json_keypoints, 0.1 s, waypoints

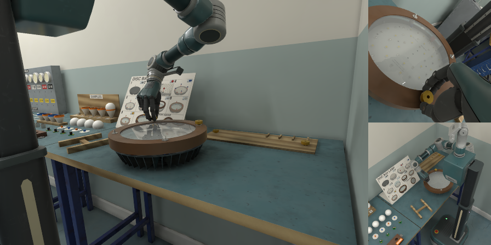R 374 4 104, 0 0 -100, -96 -27 0, 18, tips 15 31 124, 24 62 125, 7 65 125, -9 41 58, -21 39 53. Base. Camera -248 -545 249, 82 54 -21, 54 -84 -5
{"arm": {"points": [373.9, 4.1, 224.3, 392.2, 9.1, 104.4, 355.9, -1.1, 104.3], "thumb": [14.8, 30.8, 124.2], "index": [24.2, 62.5, 125.4], "middle": [6.5, 64.5, 124.8], "ring": [-9.5, 40.5, 57.9], "little": [-20.9, 39.1, 52.8]}, "base": [0.0, 0.0, 0.000]}

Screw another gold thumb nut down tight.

{"arm": {"points": [372.9, 3.4, 223.3, 385.0, 3.6, 103.4, 361.4, 3.9, 103.3], "thumb": [16.3, 42.2, 120.9], "index": [23.2, 56.9, 124.0], "middle": [6.2, 59.8, 123.3], "ring": [-10.5, 41.3, 56.3], "little": [-20.8, 40.1, 52.1]}, "base": [0.3, 0.0, 0.000]}
